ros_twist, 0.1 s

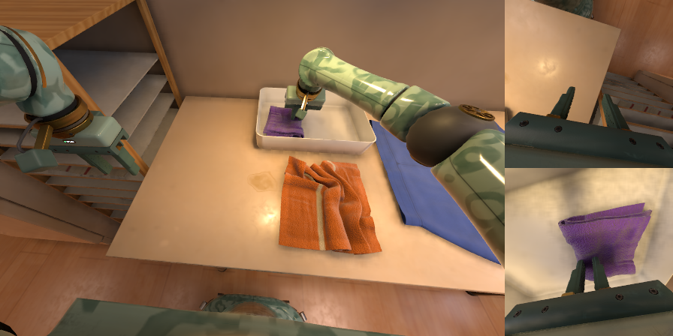R 734 -105 51, 31 2 -95, -1 100 2, 15. L 401 306 153, 0 -1 -100, -4 100 -1, 51. Base. Head 5 55. Camera 212 7 462, 57 5 -82, 9 -100 0

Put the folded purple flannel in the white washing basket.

right_twist: {linear: {x: 0.000, y: -0.022, z: -0.040}, angular: {x: 0.00, y: 0.00, z: 0.00}}
right_gripper: {position: 0.012}
left_twist: {linear: {x: 0.000, y: 0.000, z: 0.000}, angular: {x: 0.00, y: 0.00, z: 0.00}}
left_gripper: {position: 0.051}
cmd_vel: {linear: {x: 0.000, y: 0.000}, angular: {z: 0.00}}
head: {pan: 0.00, tilt: 0.00}
